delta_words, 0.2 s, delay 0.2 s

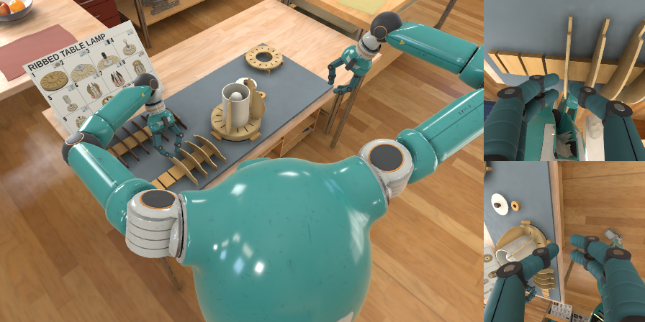R 312 658 778, -25 95 19, 68 31 -67, 13, tips 0 -16 146, 12 15 147, -12 15 147. L -215 860 659, 26 88 -41, 73 10 67, 13, tips 0 15 146, 12 -15 147, -12 -15 147. Base. Camera 953, 2 81 59, 100 -2 0

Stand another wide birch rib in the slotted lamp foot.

R right 0 tipaway 0 close 1 L left 1 down 22 tipright 2 close 1t500500500i500500500m500500500 B500500500
